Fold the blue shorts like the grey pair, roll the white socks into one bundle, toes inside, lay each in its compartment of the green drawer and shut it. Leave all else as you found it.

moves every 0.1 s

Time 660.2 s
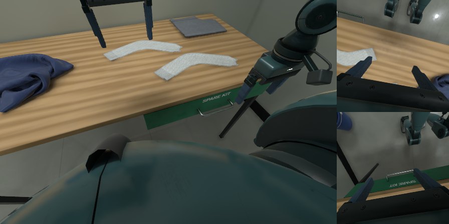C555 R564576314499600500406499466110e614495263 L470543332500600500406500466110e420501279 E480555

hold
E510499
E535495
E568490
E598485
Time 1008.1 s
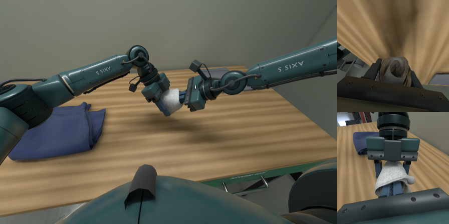C546 R499579338422555530522479595004e599509293 L500590335551584480537500593060e417549296 E491546

hold
hold
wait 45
L500500500500500500490
hold
hold
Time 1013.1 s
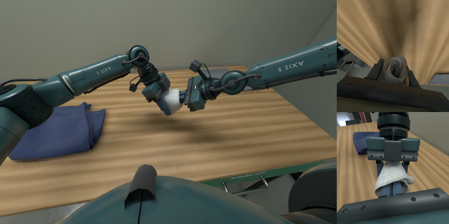C546 R499579338422555530522479595004e599509293 L500590335551584480537500593051e417549296 E491546

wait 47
L500500500500500500490
hold
hold
hold
hold
hold
hold
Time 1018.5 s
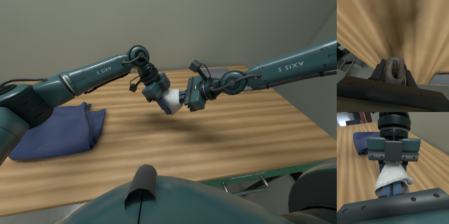C546 R499579337422555530522479595004e599509293 L500590335551584480537500593042e417549296 E491546

R500500501501500500510 L500500499500500500490
R500500501501500500508 L500500499500500500490
L500500499500500500490
L502498498500501499490
R499501501
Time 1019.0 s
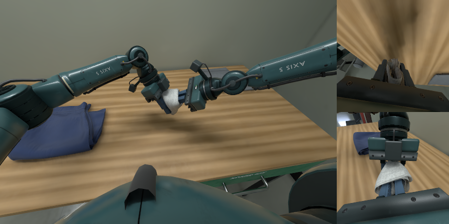C546 R500579337422554530522478595010e599509293 L499590335551584480536500593034e417549296 E491546

hold
hold
hold
hold
hold
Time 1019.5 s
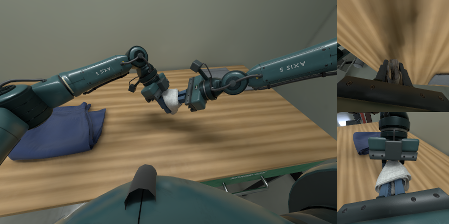C546 R500579337422554531522478595010e600509293 L499590335551584480536500593027e417549296 E491546

L503499498500500500490
L503499498500500500490
L504498498500501500490
L504498498501501500490
L503498498501501500491
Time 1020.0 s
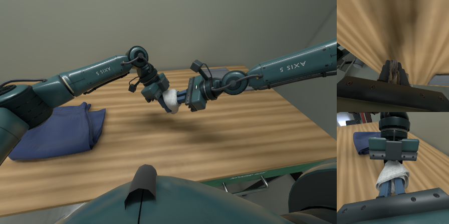C546 R500579337422554531522478595011e600509293 L499590335551584480536500593016e417549296 E491546

L503498498500501500491
L503498498500501500492
L503498498501500500492
L503498498501500499492
hold
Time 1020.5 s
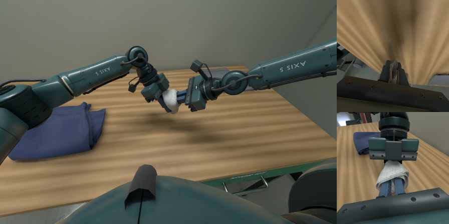C546 R500579337422554531522478595011e600509293 L499590335551584480536500593016e417549296 E491546

L504498498500501500500
hold
hold
L503498498
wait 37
R500500501
R502499500
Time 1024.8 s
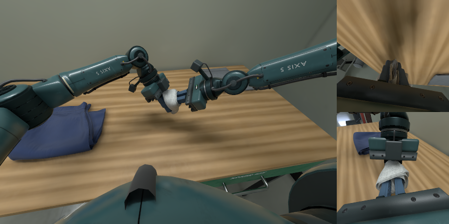C546 R500579337422554531522478595011e600509292 L499590335551584480536501593016e417549296 E491546

R503498499
R504497499
R506496499
R507495498
R507495498
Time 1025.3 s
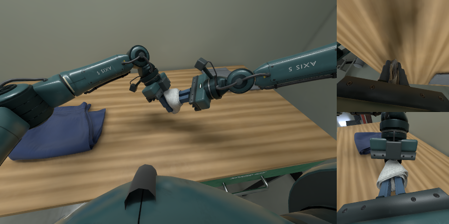C546 R503577336422554531522478595012e603509290 L500590335551584480537500593016e417549296 E491546

R506495498
R505496498
R504497499
hold
R501499500
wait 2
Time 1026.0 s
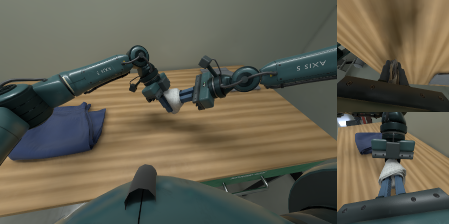C546 R505576336422554531522478595012e606510287 L500590335551584480536500593015e417549296 E491546

hold
R503498499
R506496498
R508494496
R510493496
R511492496
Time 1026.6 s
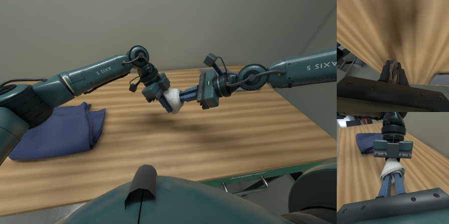C546 R508573334422554531522478595012e610511283 L500590335551584480536500593015e417549296 E491546

R512492495
R511492495
R511492496
R511492496
R510493496
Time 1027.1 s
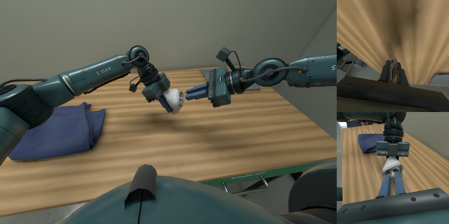C546 R514569332422554531522478595012e616514276 L500590335551584480536500593015e417549296 E491546

R508495497
R505496498
R503498499
hold
R500500500
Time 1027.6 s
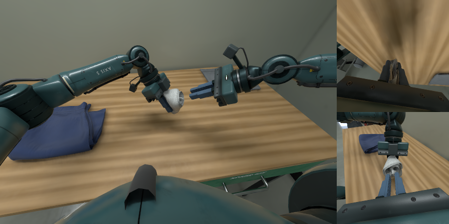C546 R517567331422554531522478595012e619516272 L500590335551584480536500593015e417549296 E491546

hold
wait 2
B498499500
B496499500
B495498500
B495498500
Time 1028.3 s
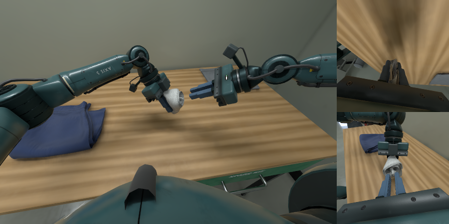C546 R517567331422554531522478595012e618516273 L500590335551584480536500593015e417549296 E491546

B494498500
B492497500
B491497500
B491496500
B491496500
